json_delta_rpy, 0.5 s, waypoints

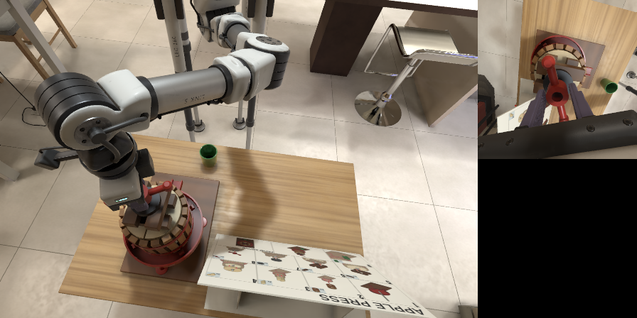R 801 -181 1063, 1 -1 -100, -98 -20 -1, 39. Base. Camera 995 -36 1504, -49 9 -86, 11 99 4

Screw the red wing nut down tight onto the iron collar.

{"arm": {"position": {"x": -1.2, "y": 0.7, "z": 13.2}, "rotation": {"roll": 0.4, "pitch": -0.4, "yaw": 0.1}, "grip": 0.05}, "base": {"forward": -0.1, "left": 0.2, "turn_left": 0.0}}
